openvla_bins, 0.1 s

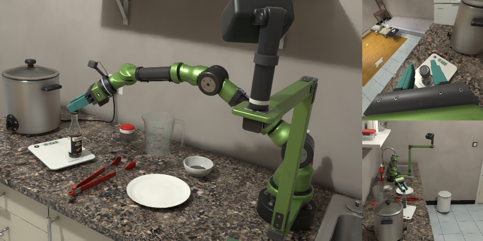R -366 -51 1251, -87 47 12, -6 -35 93, 42. Camera 625, 8 -93 -35

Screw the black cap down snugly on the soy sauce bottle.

128 128 128 129 116 125 94
